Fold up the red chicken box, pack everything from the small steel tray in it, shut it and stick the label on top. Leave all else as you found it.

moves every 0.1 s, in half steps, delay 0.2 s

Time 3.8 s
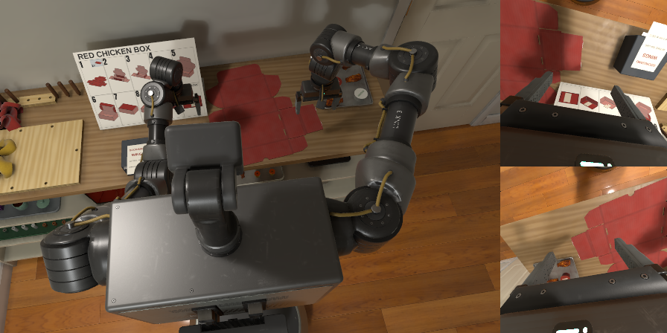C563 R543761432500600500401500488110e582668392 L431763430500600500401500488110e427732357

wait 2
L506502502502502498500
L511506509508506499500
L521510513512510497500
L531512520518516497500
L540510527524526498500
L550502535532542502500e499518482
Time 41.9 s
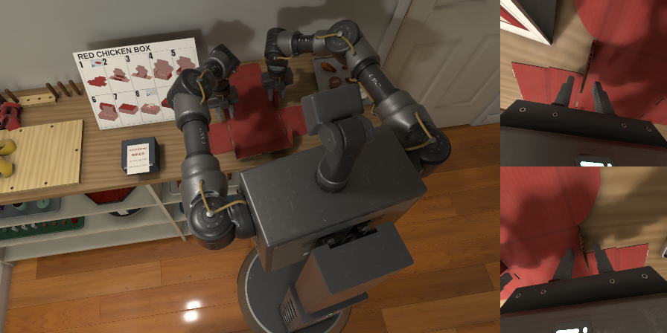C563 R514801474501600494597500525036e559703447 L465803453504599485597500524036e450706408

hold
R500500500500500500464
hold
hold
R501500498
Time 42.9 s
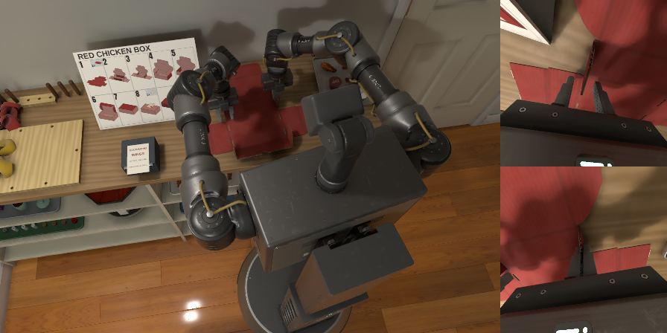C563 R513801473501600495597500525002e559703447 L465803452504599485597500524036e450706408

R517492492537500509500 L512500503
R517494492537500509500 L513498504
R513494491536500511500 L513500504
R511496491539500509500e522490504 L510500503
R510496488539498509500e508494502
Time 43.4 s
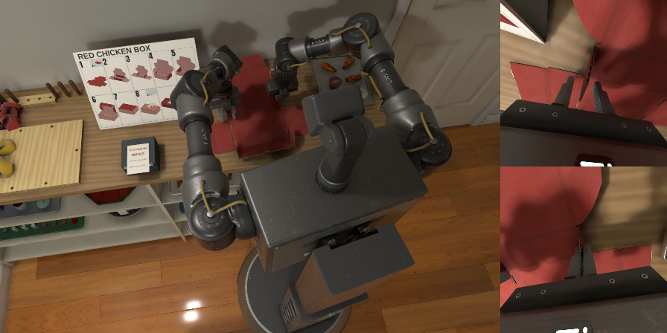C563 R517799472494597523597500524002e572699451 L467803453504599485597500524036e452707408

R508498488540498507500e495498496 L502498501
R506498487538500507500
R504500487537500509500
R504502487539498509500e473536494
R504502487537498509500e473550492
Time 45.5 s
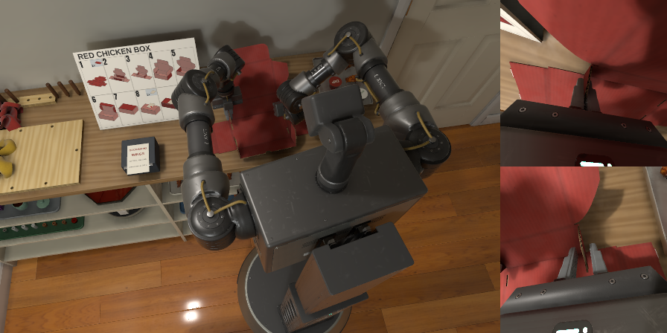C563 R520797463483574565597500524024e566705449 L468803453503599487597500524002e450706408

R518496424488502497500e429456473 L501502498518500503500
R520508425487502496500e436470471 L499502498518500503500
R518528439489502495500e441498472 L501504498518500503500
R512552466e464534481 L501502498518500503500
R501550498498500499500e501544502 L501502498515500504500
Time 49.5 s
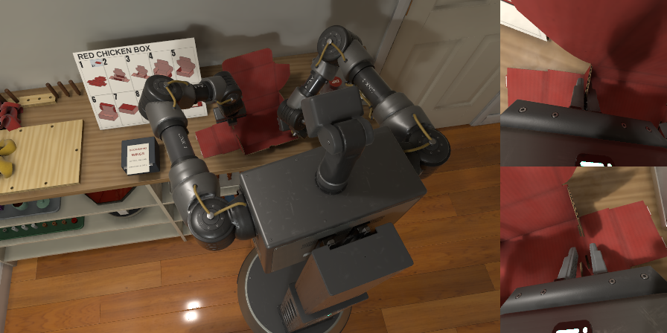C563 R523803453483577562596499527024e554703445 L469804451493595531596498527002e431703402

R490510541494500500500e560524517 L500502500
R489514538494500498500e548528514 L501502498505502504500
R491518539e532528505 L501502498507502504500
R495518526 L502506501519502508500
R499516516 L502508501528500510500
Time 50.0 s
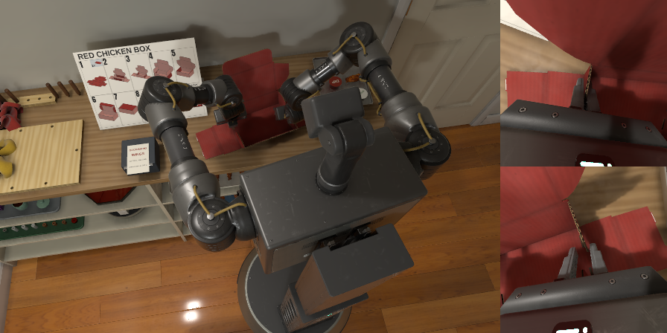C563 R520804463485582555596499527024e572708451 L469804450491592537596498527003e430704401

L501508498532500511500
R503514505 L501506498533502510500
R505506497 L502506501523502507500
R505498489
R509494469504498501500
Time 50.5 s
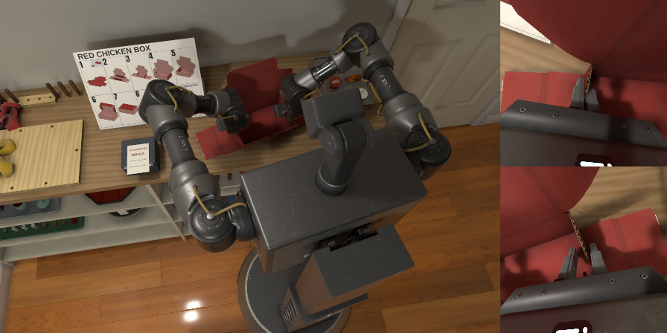C563 R520804463486582555596499527024e572708451 L469803449486582555596499526003e431707401

R512490453502498501500
R509490463
hold
hold
hold
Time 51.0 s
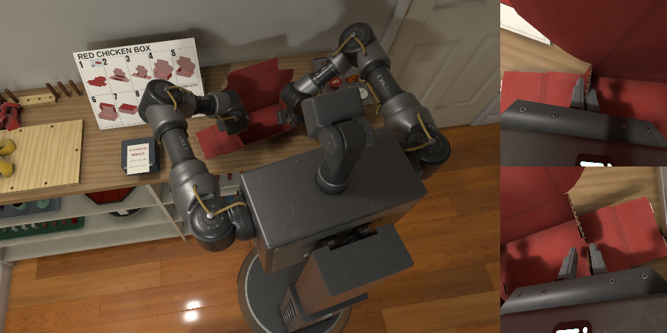C563 R522802455485582555596499528024e569708450 L469803449486582556597499525002e430707401

hold
R498500499500500500476
L499514502
hold
hold
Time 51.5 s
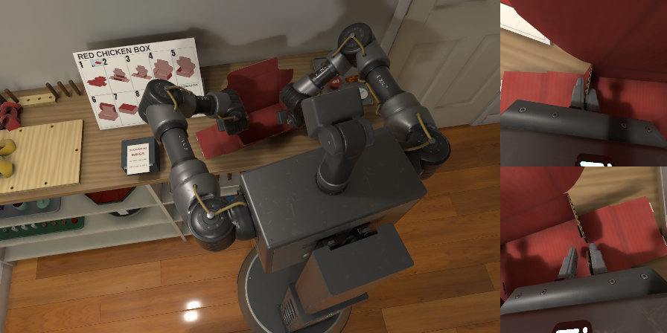C563 R522802455485582556596499528018e569708450 L469804449486582555597499525002e430707401

hold
hold
hold
R495504503
hold
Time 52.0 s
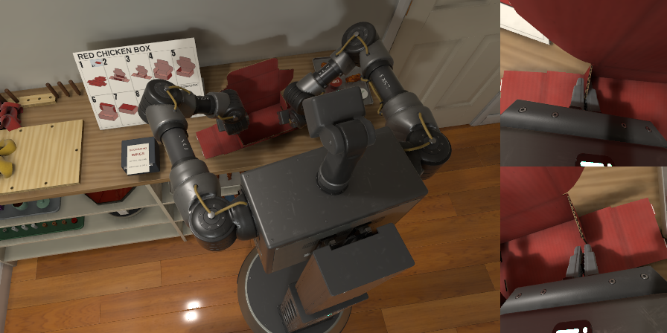C563 R523802455482582555595501530006e572707451 L469804449487582555597499525002e430707401

hold
R495504503499506496519
hold
hold
hold
hold
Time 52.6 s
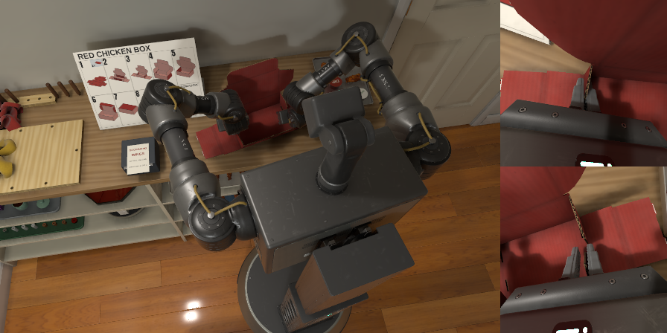C563 R522802455483582555596500529024e570708450 L469804449486582555597499526002e430707401

hold
R508500502502490501500
R512502508504480501500
R505506524504482501500
R492510541 L498514501509498505500
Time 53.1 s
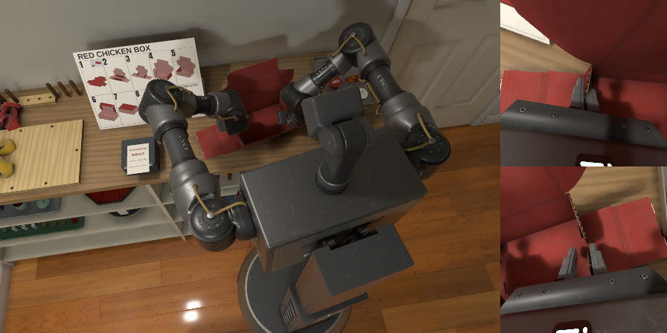C563 R523802455482582555595499532024e574708451 L469804449486582555597499526002e430707401

R486510540 L499514504498492499500
R487508530 L498512506485488496500
R487504523 L502506507479484494500
R491506524 L505498506477486493500
R493508525 L506498502481492494500
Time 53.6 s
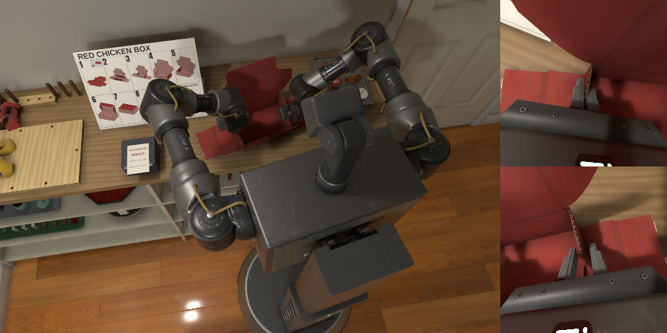C563 R521804463479581554593499538024e579709452 L469805450485587548595499531002e432707402

R493512523
R494514521e496502501 L504500501496500499500
R495514517e496504501 L504500501500502500500
R499512512 L504504499513502506500e509500505
L505506497526500512500
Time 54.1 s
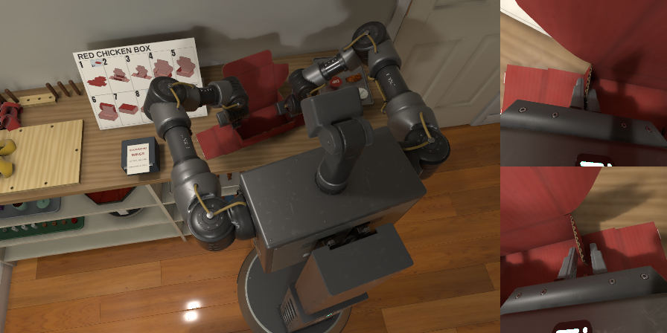C563 R519805468479582554593500537024e579708452 L469804450485592537593500537002e434706403

R501508502 L506506495532500513500
R502506501 L505506497526502512500
R504500493 L504504499515502506500
R507492483
R513486464502500501500
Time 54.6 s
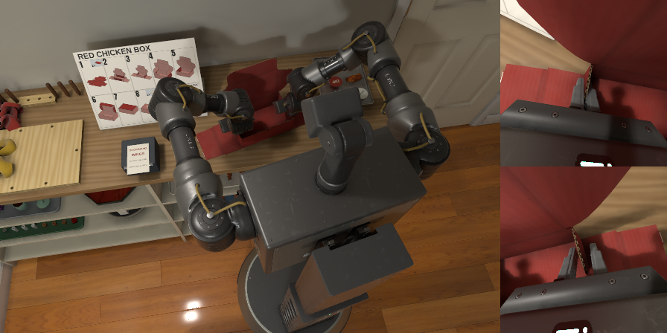C563 R519805469479582553593499537024e579708452 L469805449479582554593500537003e437708404

R518486451498500499500
R513490464
hold
hold
hold
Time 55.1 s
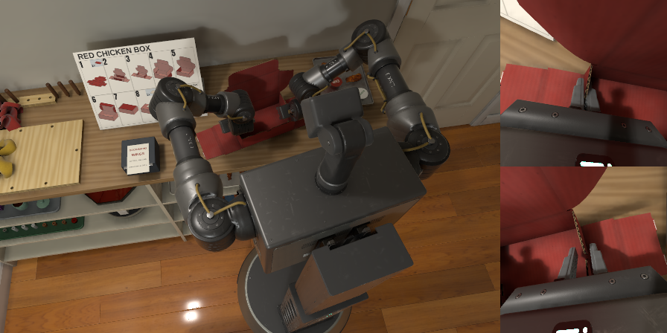C563 R522802461479582553593500537024e579707452 L470805449479581555593500536002e437708404

R500502500500500500476
hold
hold
hold
R500500500
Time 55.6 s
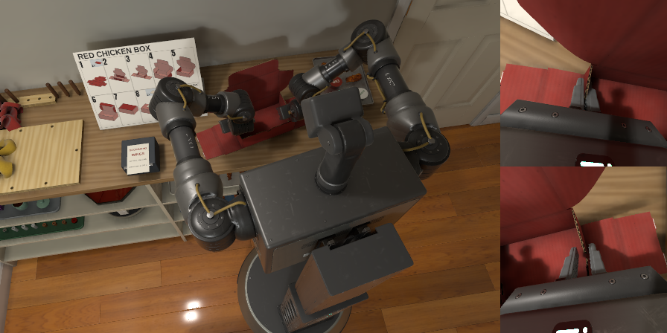C563 R522802461479582553593500537006e579707452 L470805449479581555593500536002e437708404

hold
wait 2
L500506500505498504522
hold
hold
L500508500506500502500
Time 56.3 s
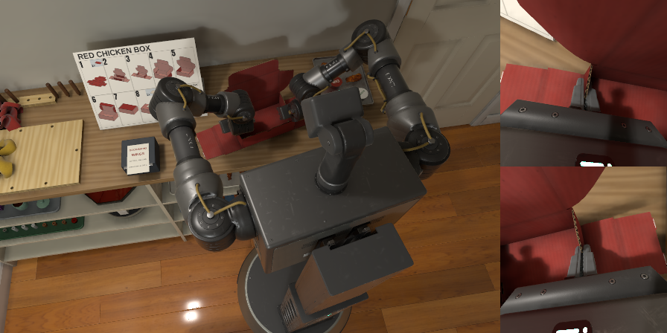C563 R522802461478582553593500538002e579707452 L470805449479581555593500536009e437708404

hold
hold
L504488485
L516450459
L509420446507498498500
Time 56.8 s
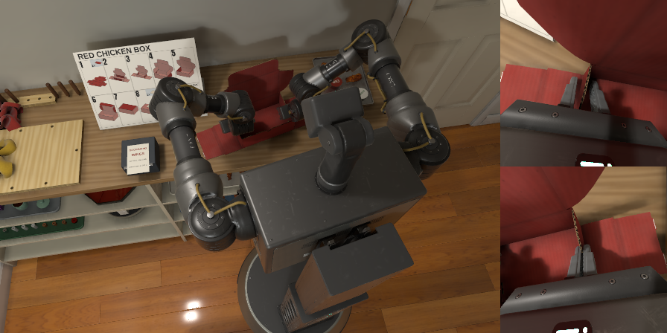C563 R522802461479582553593500538002e579707452 L470804449479581555593500536024e437708404

L485414446507498490500
L449430452508498481476e407442456
L420450460509500478500e361464426
R500500500498500506500 L404466466507500477500e332494391
R502500501494500515500 L399474468507500477500
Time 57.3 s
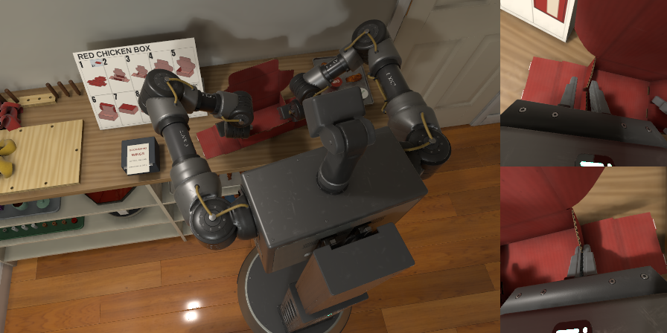C563 R522802461479582553593500537002e579707452 L466787436486579559593490536017e421695396

R506500502489502524500 L403484470507500477500
R510500503487502532500 L406500473507500477500
R510498503490500528500 L429530479507500477500
L468568495507500477500e457582404
L497572503506500481500e488566457
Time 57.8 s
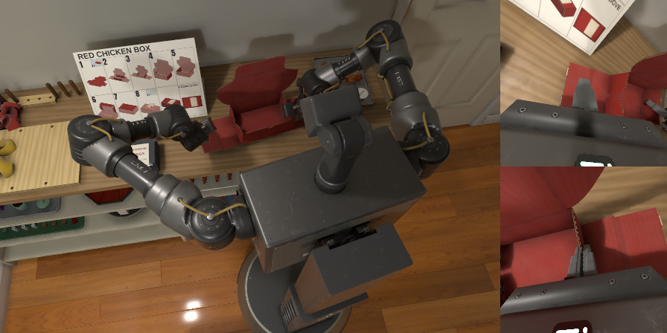C563 R523802461468582548592515536002e593710453 L443783429499578563589471536000e389702364

L514536510e502534494
R498502501503500497500 L518500509
R499500498505500489500e455486504 L519486506499500502500
R495498496509500482500 L521484506498500508500
R490500497510500480500 L524484509495500511500
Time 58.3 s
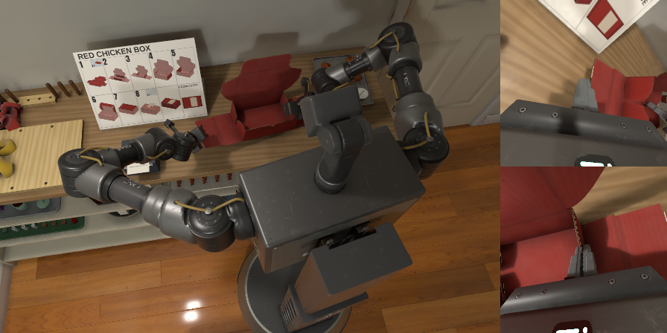C563 R523802462465581547591519536002e596710453 L442793430508575566585460535000e385713354

R490500497508500481500 L530484513491502518500
R494500498506500485500 L539478518488502526500
R496500499505500489500 L548468522487500532500
R498500499503500497500 L555458526486498533500
L558458529489498532500
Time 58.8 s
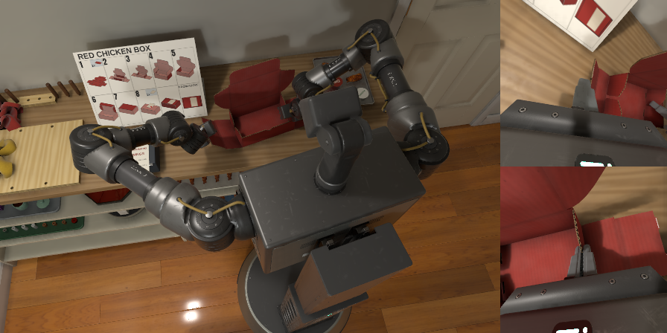C563 R522802461479582552593500537002e579707452 L449788432497579561590476536000e399702377

L563466533490498528500e653432603
L563476533492498521514e636444575
L562486531495498511507e606464550
L551496525499500504520e575480530
L538506521
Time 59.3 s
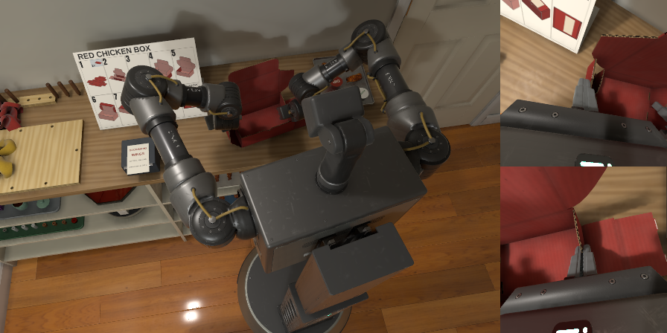C563 R522802461479582553593500537002e578707452 L464780440479582554592499538005e432687400

L528514519500500500531
L520520516
L515526513500500500530
L510532509
L505538506501500498507
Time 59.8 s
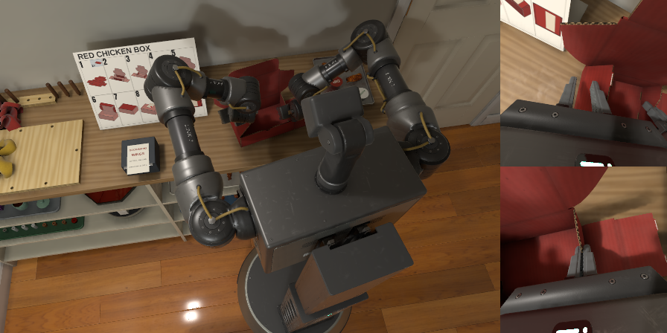C563 R522802461479582553593500536003e579707452 L472783445478582553592501538040e440689404

L501542504
L496546505500500500500
L494550505
L493548504500500500495
L489544501e498528499
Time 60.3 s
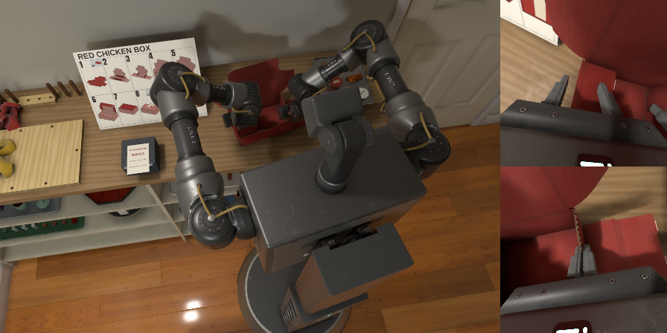C563 R522802461480582553593500536003e578707452 L473793446478582553592500538055e441699405

L490536497499500502470e501526498
L494524498e502518501
L498512499500500500462e501508498
hold
L494506498
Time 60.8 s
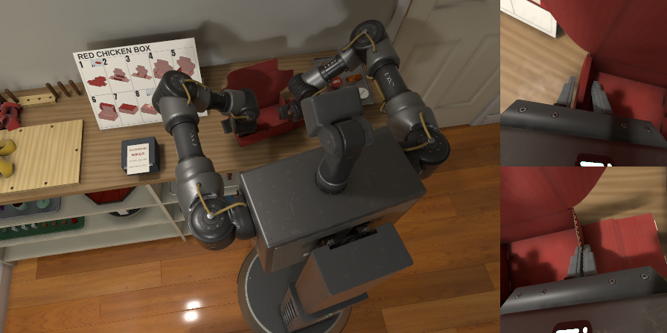C563 R521802461479582553593500537003e578707452 L472801447478582554593500538024e440704405

L494506498
L496504499496498505500
hold
L496502501
hold
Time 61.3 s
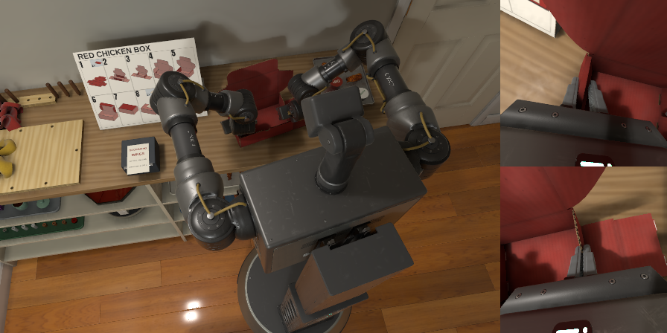C563 R522802461479582553593500537002e578707452 L472801446480581555593498538020e439704405

hold
hold
hold
hold
hold
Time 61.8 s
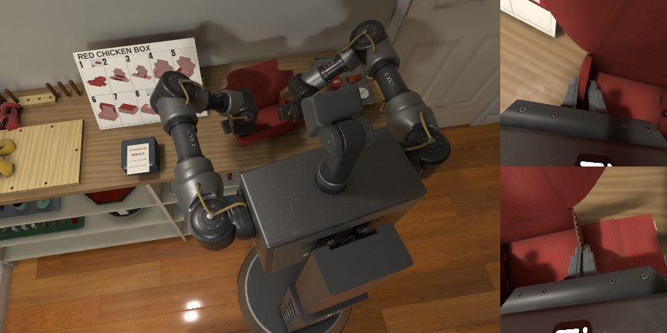C563 R522802461479582553593500537002e578707452 L472801446480582554593498538018e439703405

hold
L498508501496498505506
L498514501
hold
L500508500499500502478
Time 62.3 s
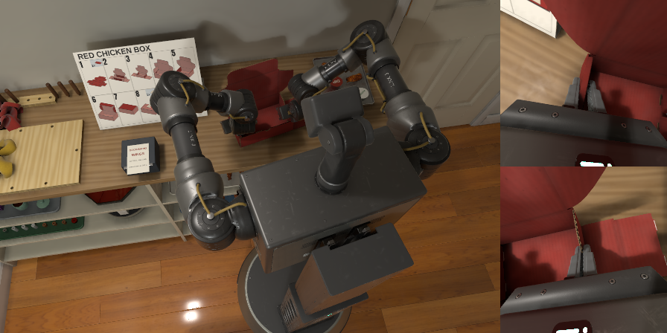C563 R522802461479582553593500537002e578707452 L472801446479582554593499538022e440704405

L498500499
L498498499
L496494501501500498500
L501492502502498494500
L501490502502498492500
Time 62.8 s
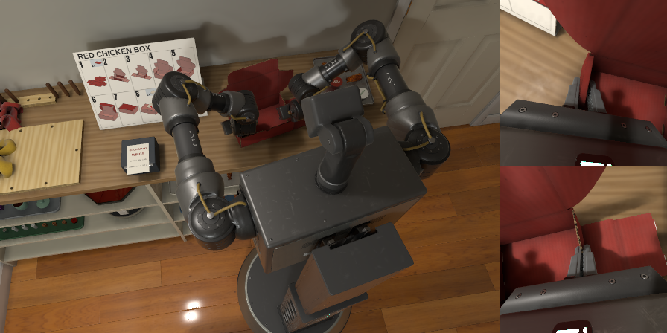C563 R522802461479582553593500537003e579707452 L472802446479582554593500537009e439704405

L502490501
L502494499501500498500
L504498499499500502500
L502500499499500502500
hold
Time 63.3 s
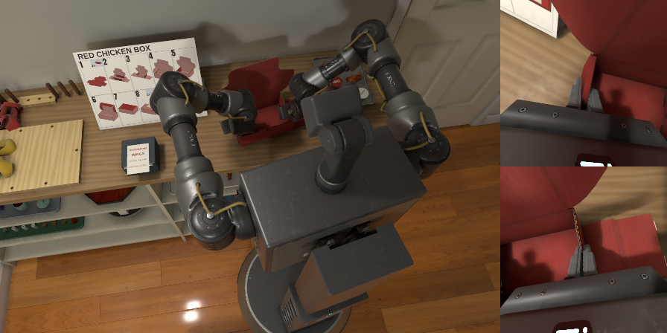C563 R522802461479582553593500537002e579707452 L471801446479582554593499538009e440704405

L500498500500498500500
hold
L502498501
hold
L502502501501498498508
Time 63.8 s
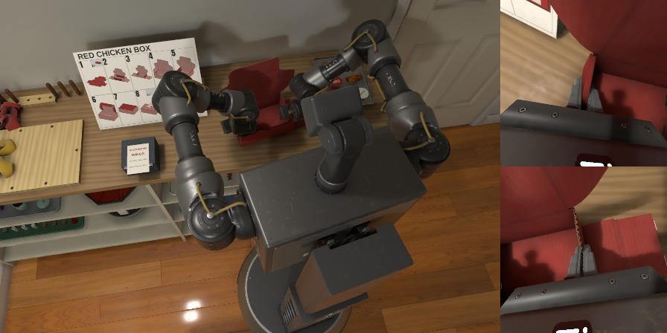C563 R522802461478582553593500537002e579707452 L471801446478582553593501537009e440704405

L500510500
L500516500
L500522500
L500526500
L500530500499498502508
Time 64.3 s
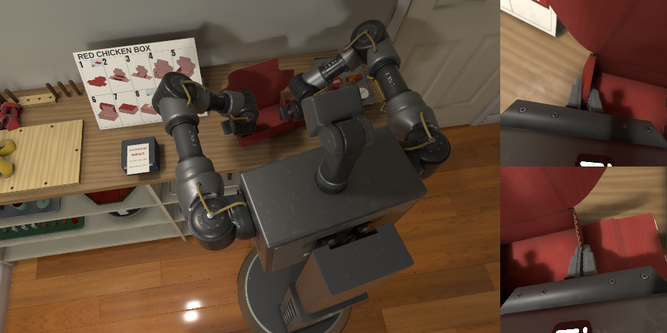C563 R522802461479582553593499537002e578707452 L472803446479582554593500538010e440705405

L498530499501498502500
L498528501
L498528501505498504514
hold
L495526503509498505497
